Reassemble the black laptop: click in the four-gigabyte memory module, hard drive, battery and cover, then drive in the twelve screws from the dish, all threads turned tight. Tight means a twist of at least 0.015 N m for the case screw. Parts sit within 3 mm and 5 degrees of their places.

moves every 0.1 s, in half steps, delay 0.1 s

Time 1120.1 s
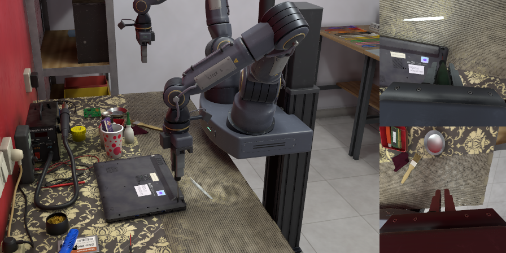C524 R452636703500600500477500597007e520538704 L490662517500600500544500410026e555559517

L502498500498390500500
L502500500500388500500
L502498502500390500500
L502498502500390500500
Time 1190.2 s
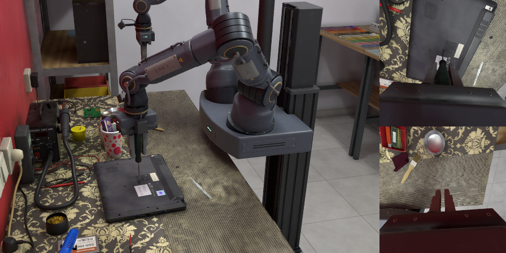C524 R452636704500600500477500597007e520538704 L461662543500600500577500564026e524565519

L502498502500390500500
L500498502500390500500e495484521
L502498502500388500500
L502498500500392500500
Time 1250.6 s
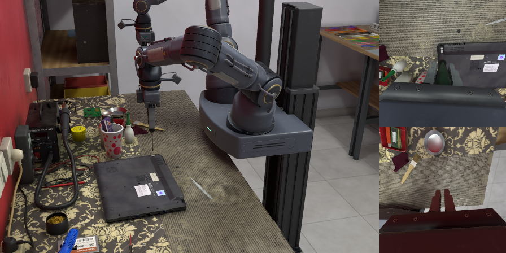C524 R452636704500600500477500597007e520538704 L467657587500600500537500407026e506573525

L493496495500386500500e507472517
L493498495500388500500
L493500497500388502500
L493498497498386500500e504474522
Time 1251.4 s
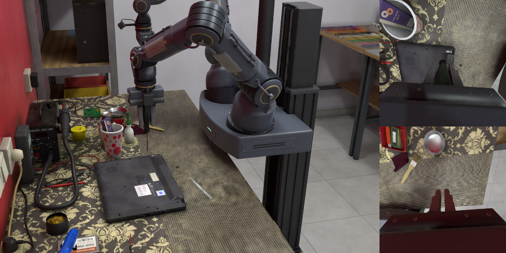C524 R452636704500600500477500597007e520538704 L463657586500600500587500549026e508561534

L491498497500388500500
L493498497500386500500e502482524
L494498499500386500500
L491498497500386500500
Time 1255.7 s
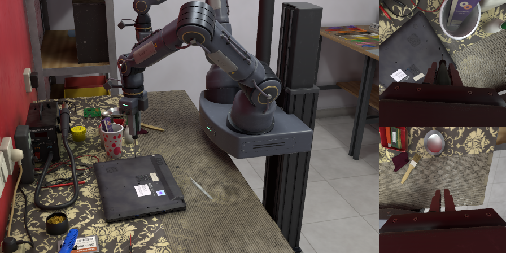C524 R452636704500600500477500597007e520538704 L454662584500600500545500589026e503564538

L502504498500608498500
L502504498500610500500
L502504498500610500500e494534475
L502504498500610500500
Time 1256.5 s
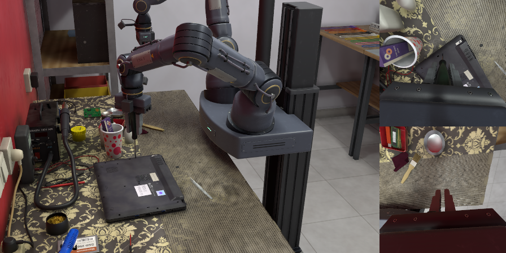C524 R452636704500600500477500597007e520538704 L453663584500600500581500441026e500577527

L502504500500612500500
L502504500500612500500e493532485
L502504500502610498500
L502504500500610498500
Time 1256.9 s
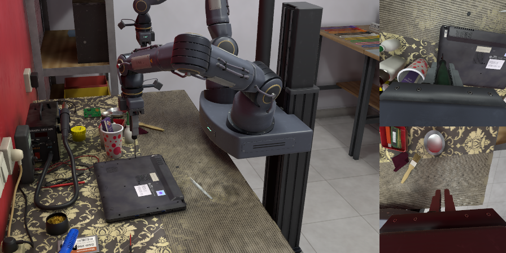C524 R452637704500600500477500597007e520538704 L453663584499600500513500401026e499582524

L502504500500604500500e494528489
L502504500500566500500
hold
L502504498500504500500
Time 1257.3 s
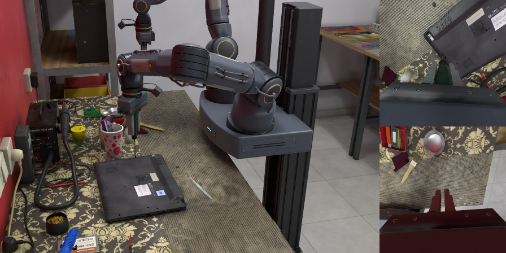C524 R452636704500600500477500597007e520538704 L453663584500600500455500410026e498586523

hold
hold
L504498499
L504494499500492500500
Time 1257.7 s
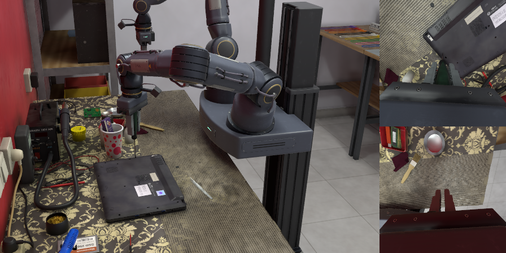C524 R452636704500600500477500597007e520538704 L453663584500600500455500411026e498586523

L502494498500454500500
L502496498500414500500e503480508
L502496500500394500500
L504498499500392500500
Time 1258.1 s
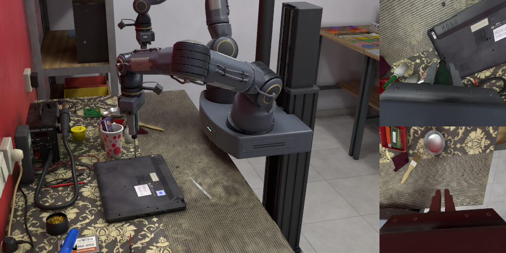C524 R452636704500600500477500597007e520538704 L453662584500600500496500400026e499582524

L504498499500392500500e504476513
L504498499500394500500
L502498498500390500500
L502498500500392500500e505476515
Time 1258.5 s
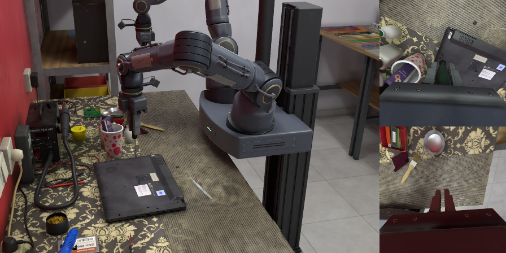C524 R452636704500600500477500597007e520538704 L453662584500600500570500428026e501575528

L504498499498392500500
L504498499498390500500e503476518
L502498502500390500500
L502500502500392500500
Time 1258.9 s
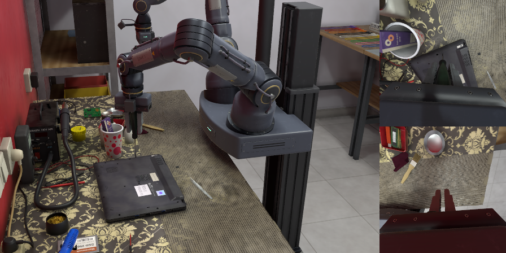C524 R452636704500600500477500597007e520538704 L454662584500600500600500502026e501570531

L502498502500392502500
L504498501500390502500e505478519
L504498499500392500500
L502498500500390500500
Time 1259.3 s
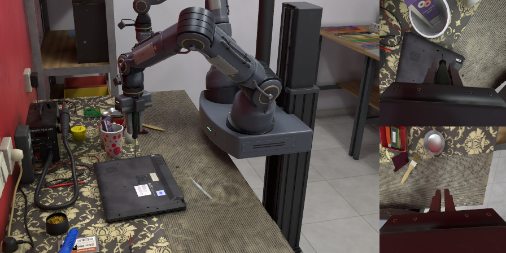C524 R452637704500600500477500597007e520538704 L454662584500600500567500574026e503565536

L500498502500392500500
L500498502500390500500e502480524
L502498500500392500500
L502498500500390502500
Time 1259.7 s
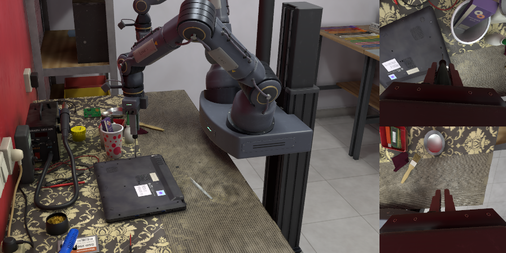C524 R452636704500600500477500597007e520538704 L454662584500600500493500600026e503560542

L500498502500390502500e504482524
L500498502500390500500
L500498500500392500500
L500498500500392500500
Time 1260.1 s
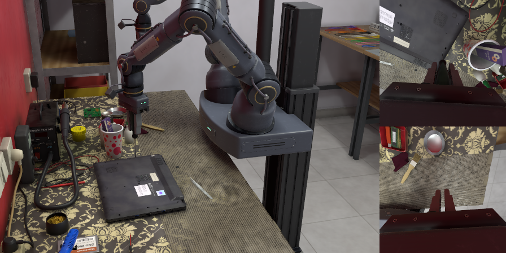C524 R452636704500600500477500597007e520538704 L453662584500600500422500563026e504556548

L502498500500392502500
L502498498500392500500e502488526
L502498498500390500500
L500500498500396500500
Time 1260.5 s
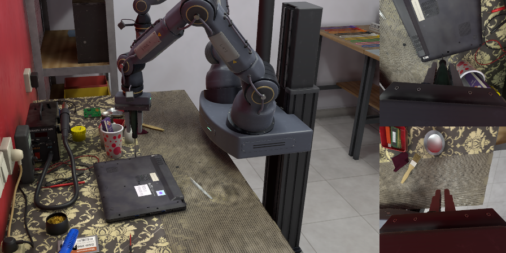C524 R452637704500600500477500597007e520538704 L453662584500600500401500486026e505552554

L502502500500436502500
L502506500
L502506500
L502504500500508500500
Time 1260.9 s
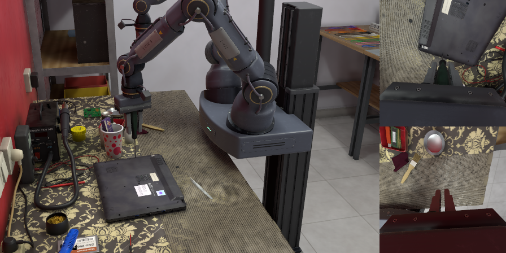C524 R452636704500600500477500597007e520538704 L453663584500600500414500450026e505551557

L502506500500546500500e493512481
L504506499500586500500
L504506499500606500500
L504506499500610500500
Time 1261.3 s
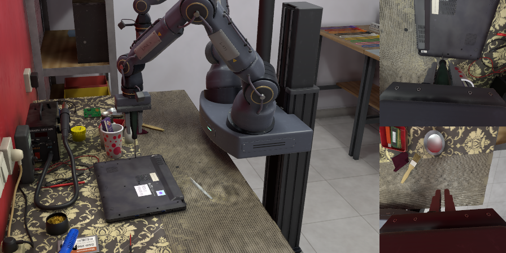C524 R452637704500600500477500597007e520538704 L453663584500600500401500489026e504553553

L504506499500610498500e492522465
L504506497500610498500
L504506497502614500500
L504506497502610500500
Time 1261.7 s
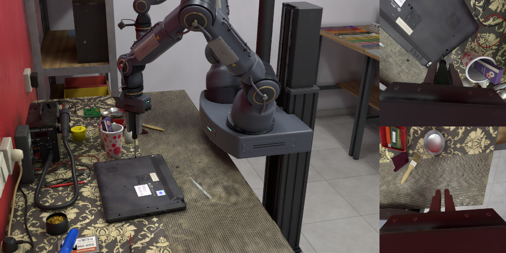C524 R452637704500600500477500597007e520538704 L453663585500600500424500565026e503557546

L504506497500610500500e493526469
L504506497500610500500
L504506497500612500500
L504506497500610500500
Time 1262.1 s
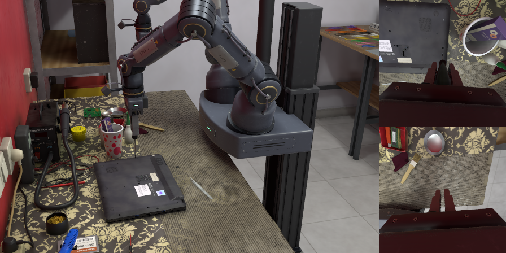C524 R452637704500600500477500597007e520538704 L454663584500600500495500600026e503562540

L504506497500612500500e491530471
L504506497500612500500
L501506496500612500500
L501506496500610498500e491532473
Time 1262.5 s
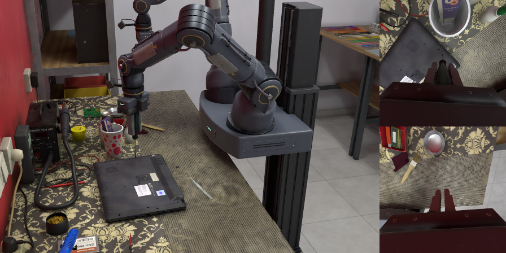C524 R452636704500600500477500597007e520538704 L454663584499600500570500572026e502566535

L502506498500612500500
L502506498500612500500
L502506498500612500500e492534477
L500506498500614500500
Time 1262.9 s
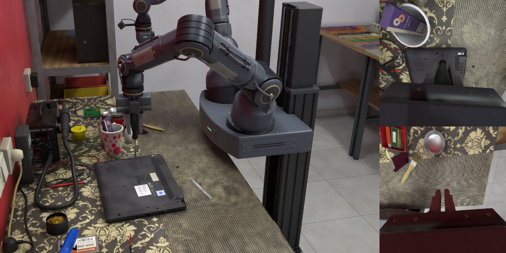C524 R452637704500600500477500597007e520538704 L454663584500600500600500499026e501572530

L500506498500610500500
L500506498500610500500e493532481
L502506500500612500500
L502506500500612500500
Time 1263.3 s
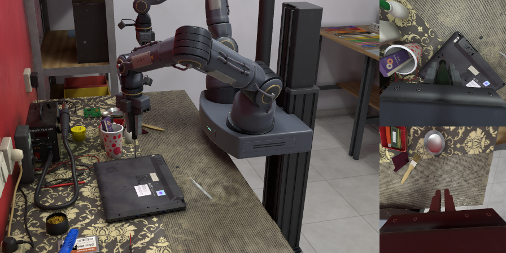C524 R452636704500600500477500597007e520538704 L453663584500600500568500426026e500578527

L502506500500610500500e493534483
L502506500502612500500
L502506500502614500500
L502506500500602500500e494532489
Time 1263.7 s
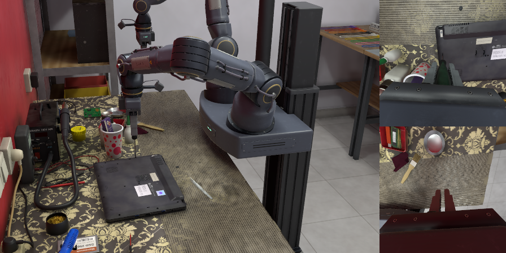C524 R452636704500600500477500597007e520538704 L453663584500600500492500400026e499583524

L502506500500566500500
hold
hold
L502506498500502500500
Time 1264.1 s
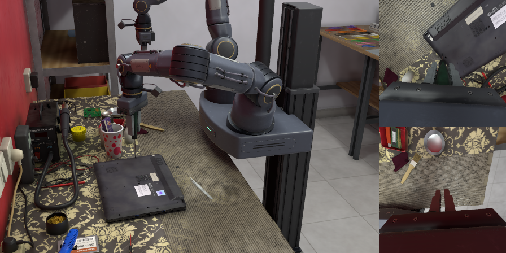C524 R452636704500600500477500597007e520538704 L453663584500600500456500410026e498586523

hold
L502504500
L502500500
L502494498500494500500
L502492498500456500500
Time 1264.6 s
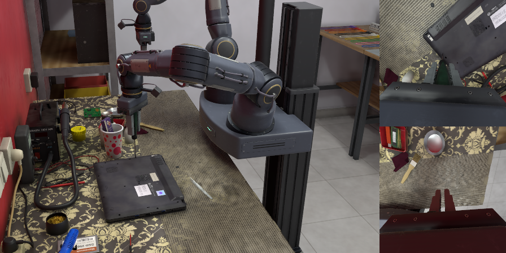C524 R452637704500600500477500597007e520538704 L453662584500600500457500410026e498586523

L504494497500414500500
L502498500500396500500e504478510
L504498499500390500500
L502498498500390500500
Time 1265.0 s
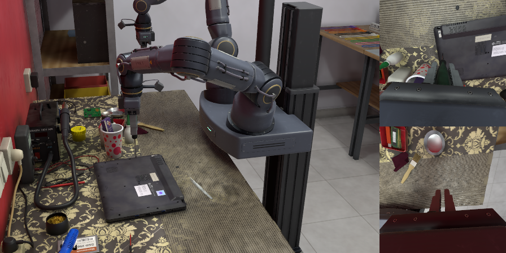C524 R452636704500600500477500597007e520538704 L453662584500600500526500404026e499580525

L504498497500392500500e504476512
L502498500500390500500
L504500499500392500500
L504498499498394500500e505476517
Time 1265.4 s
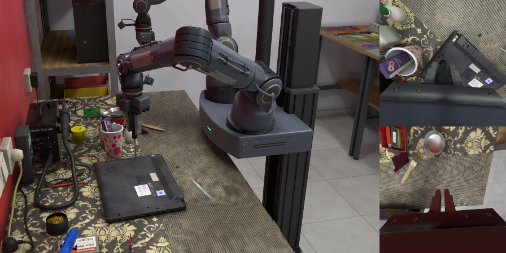C524 R452636704500600500477500597007e520538704 L453662584500600500583500445026e500576527

L504498501498394500500
L502498502500392500500
L502498500500390502500e505476517
L502498500500390502500
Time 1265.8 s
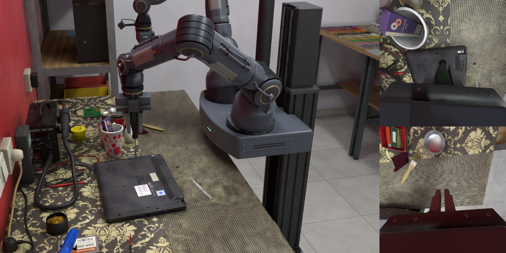C524 R452636704500600500477500597007e520538704 L454662584500600500595500532026e502569532

L504498501500392500500
L502498502500388500500
L500498502500390500500e502480522
L502498502500390500500
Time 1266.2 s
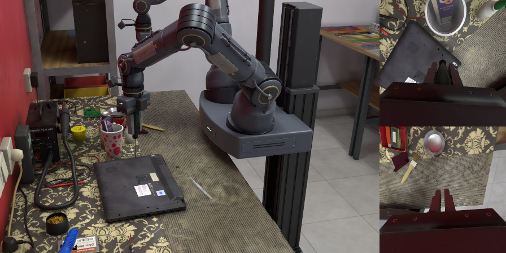C524 R452636704500600500477500597007e520538704 L454662584500600500542500591026e503563538

L502498502500392500500
L502498502500390500500
L500498500500390502500e504482524
L500500500500390502500
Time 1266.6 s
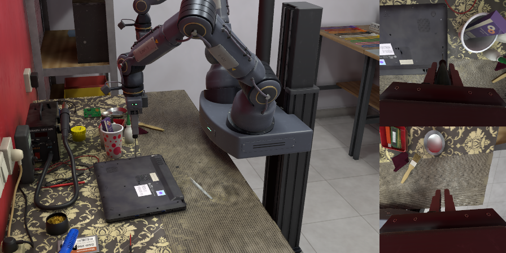C524 R452637704500600500477500597007e520538704 L454662584500600500473500596026e503560542

L502500500500390500500
L500498500500392500500
L500498500500390500500e502486526
L500498500500390500500
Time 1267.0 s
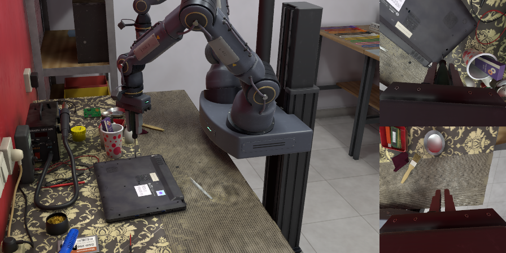C524 R452637704500600500477500597007e520538704 L453662584500600500407500536026e504555550

L502498500500394500500
L502498500500390502500
L502498498500396502500e502488526
L500502498500434500500
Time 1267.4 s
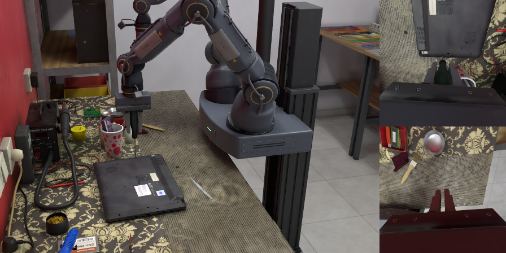C524 R452636704500600500477500597007e520538704 L453662584500600500409500459026e505552556

L502506498
L502506500
L502504500500508500500
L504506499500546500500
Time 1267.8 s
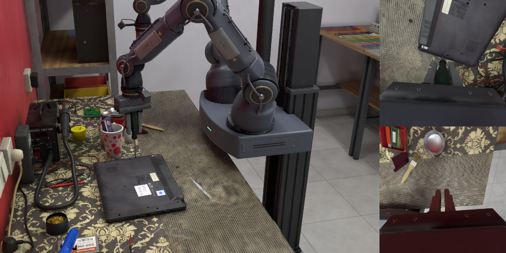C524 R452636704500600500477500597007e520538704 L453663584500600500413500451026e504552556

L504506499500586500500
L504506499500606500500e494518466
L504506499500612500500
L504506499500610500500
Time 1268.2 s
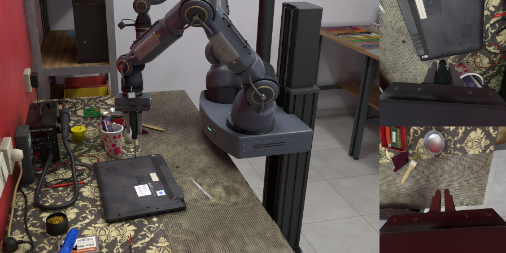C524 R452637704500600500477500597007e520538704 L453663584500600500402500520026e504555551

L504506499500612500500
L504506497500612500500e492524465
L504506497502614500500
L504506497502612500500
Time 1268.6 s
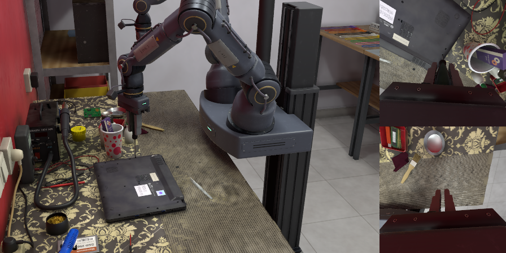C524 R452636704500600500477500597007e520538704 L454663584500600500448500585026e503559544

L504506497500610500500
L504506497500612500500e493528471
L504506497500614500500
L504506497500612500500
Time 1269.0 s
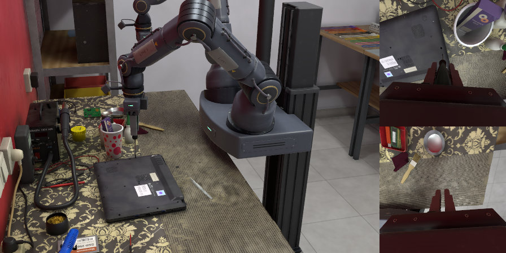C524 R452637704500600500477500597007e520538704 L454663584500600500526500596026e503563538

L504506497500610500500e491530473
L502506498500610500500
L501506496500612500500
L502506498500612500500e492532475
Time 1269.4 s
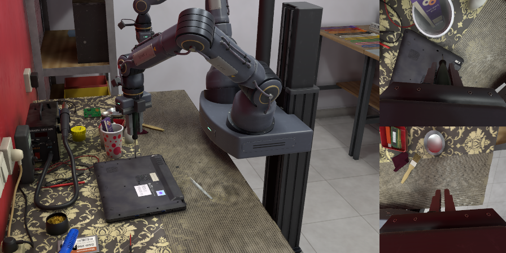C524 R452636704500600500477500597007e520538704 L454663584500600500588500547026e502568533

L502506498500610500500
L502506498500610500500
L502506498500612500500e492534479
L500506498500612500500
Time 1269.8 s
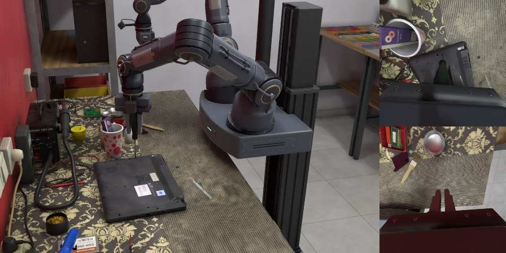C524 R452637704500600500477500597007e520538704 L454663584500600500595500469026e501574529

L500506498500612500500
L500506500500612500500e491532483
L502506500500610500500
L502506500500614500500e493534483
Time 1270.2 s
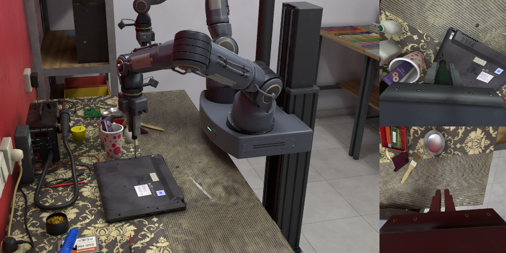C524 R452636704500600500477500597007e520538704 L453663584500600500552500414026e499578527

L502506500500612500500
L502506500500610500500
L502506500502604500500e496532487
L502506500500566500500
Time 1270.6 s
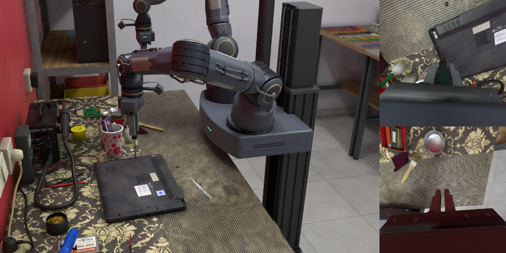C524 R452637704500600500477500597007e520538704 L453663584500600500465500406026e498585523

L502506498500526500500
hold
hold
L502500498
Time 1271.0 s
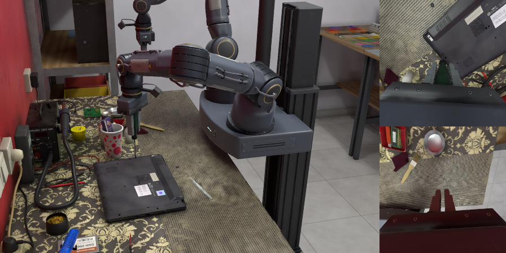C524 R452636704500600500477500597007e520538704 L453663584500600500455500411026e498586523

L502494498500494500500
L504492497500456500500
L504494499500414500500e503480508
L502498500500394500500
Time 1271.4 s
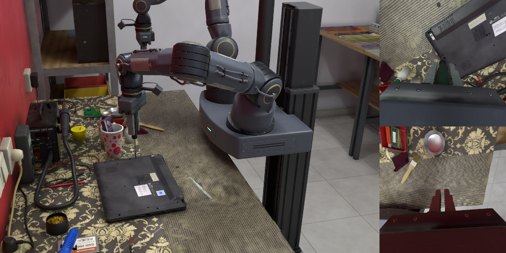C524 R452636704500600500477500597007e520538704 L453662584500600500486500401026e499583524

L502500500500392500500
L502498500500392502500e504476513
L504496499500392500500
L504498497500392500500
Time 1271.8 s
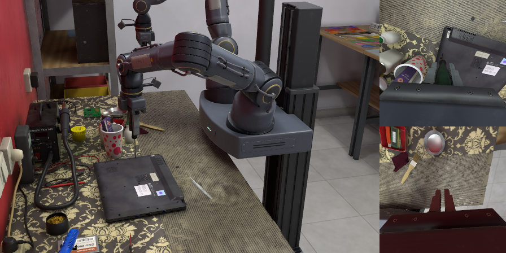C524 R452637704500600500477500597007e520538704 L453662584500600500562500421026e500578526

L502498500500390500500e505474515
L504498499498390500500
L504498499500390500500e503476518
L502498502500394500500
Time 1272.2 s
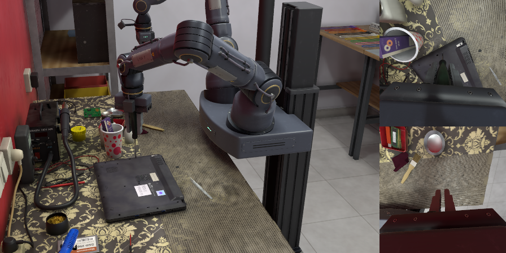C524 R452636704500600500477500597007e520538704 L454662584500600500600500491026e501572530

L502498502500390500500
L502498502500390500500e503478520
L504498501500392500500
L502498500500390500500
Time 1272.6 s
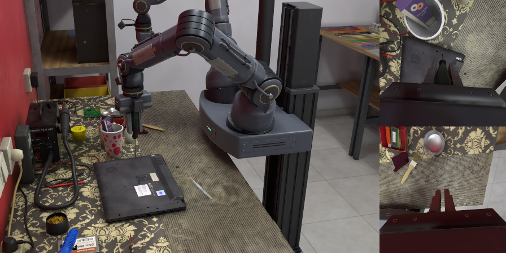C524 R452637704500600500477500597007e520538704 L454662584500600500574500567026e502566535

L502498502500392500500
L502500502500392500500e504482522
L502498502500390500500
L502498500500392500500
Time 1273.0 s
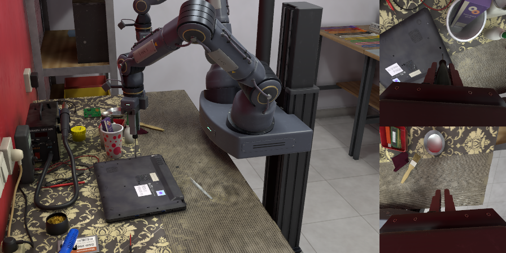C524 R452637704500600500477500597007e520538704 L454662584501600500503500600026e503561540

L500498500498390502500e502480526
L500500500500390500500
L500498500500390500500
L500498500500392500500
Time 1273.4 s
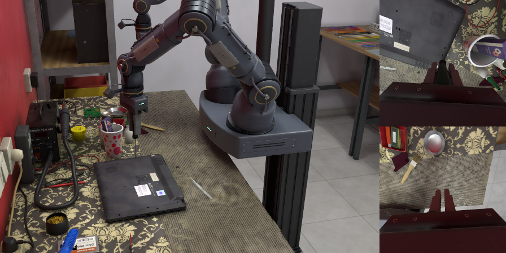C524 R452636704500600500477500597007e520538704 L454662584500600500429500570026e504557546

L502498500500392500500
L500498500500390502500e502486526
L500498500498392502500
L502498500500390500500
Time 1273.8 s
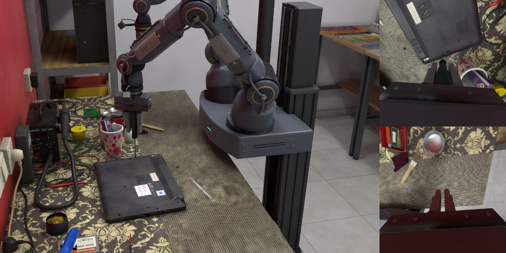C524 R452636704500600500477500597007e520538704 L453662584500600500400500496026e505553553

L502498500500400500500
L500502498500438500500
L502506500500478500500
L502508500
